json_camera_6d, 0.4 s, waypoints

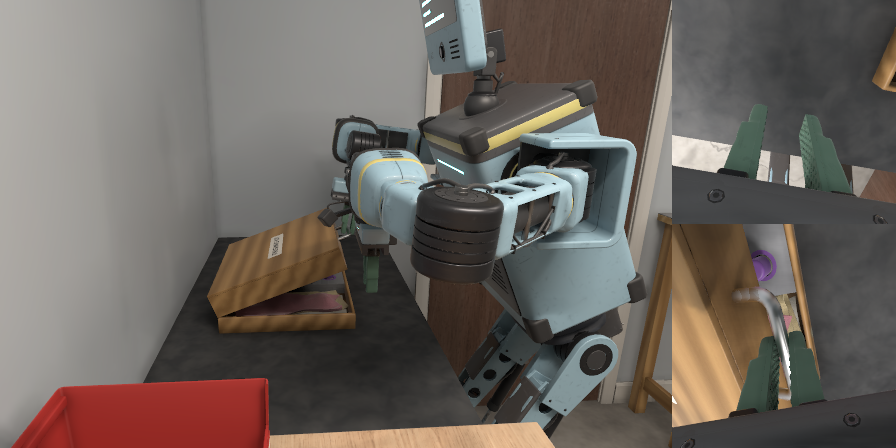R 30 12 1195, -17 95 27, 98 14 13, 10. L 64 108 894, 0 96 29, -6 -29 95, 28. Base. Camera 1332, 0 -96 -28
{"right": {"position": [0.030, 0.012, 1.195], "rotation": [-0.083, -0.284, 0.955, 0.982, 0.142, 0.128], "gripper": 0.010}, "left": {"position": [0.064, 0.108, 0.894], "rotation": [-0.998, 0.018, -0.062, -0.065, -0.290, 0.955], "gripper": 0.028}, "base": [0.000, 0.000, 0.000]}

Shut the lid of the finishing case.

{"right": {"position": [0.047, 0.060, 1.211], "rotation": [-0.076, -0.285, 0.955, 0.989, 0.099, 0.109], "gripper": 0.008}, "left": {"position": [0.064, 0.108, 0.894], "rotation": [-0.998, 0.018, -0.062, -0.065, -0.289, 0.955], "gripper": 0.028}, "base": [0.000, 0.000, 0.000]}
